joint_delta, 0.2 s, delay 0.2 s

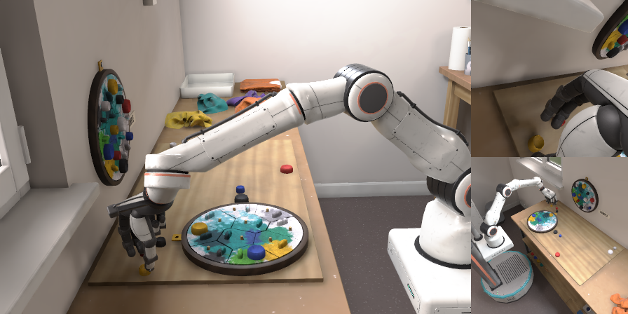R joints -15 42 70 -62 71 69, 798 73 61, 2 -3 -100, 59 -81 3, 51, tips 22 30 176, 34 103 178, 9 102 178, -14 57 94, -31 55 85. Torso joints 406. Base. Camera 529 1019 679, 4 -93 -37, -100 -3 -4

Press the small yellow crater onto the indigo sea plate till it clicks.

R499500506498491512497t500503500i500498500m500498500r500500499l500500500 B500500500
